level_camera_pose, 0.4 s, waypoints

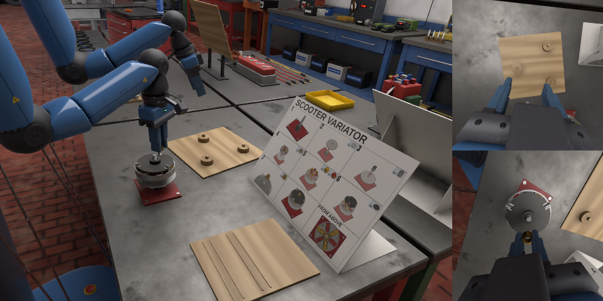R -169 437 803, 0 100 0, 41 0 91, 18. L -81 365 1082, 32 94 12, 33 0 -94, 60. Base. Camera 599, 2 49 87, 100 -4 0
R458609451500600500541500591018 L480591521532594512533500406060 B500500500

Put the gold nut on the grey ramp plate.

R453614455500600500534500594012
